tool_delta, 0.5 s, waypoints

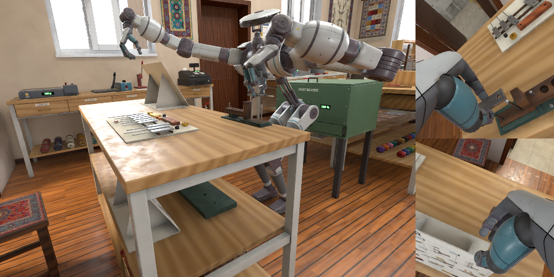R -462 -115 1609, 55 84 4, -73 50 -46, 30, tips 21 33 153, 30 83 154, 6 83 154. L 183 91 880, 9 99 -14, 83 1 56, 7, tips 22 -40 152, 24 -79 154, 9 -56 78. Camera 1034, -1 29 96, 100 4 0

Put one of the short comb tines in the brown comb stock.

R500500500500500500499t500500500i500500500m500500500 L502500508499501500493t502489497i502511497m500500500
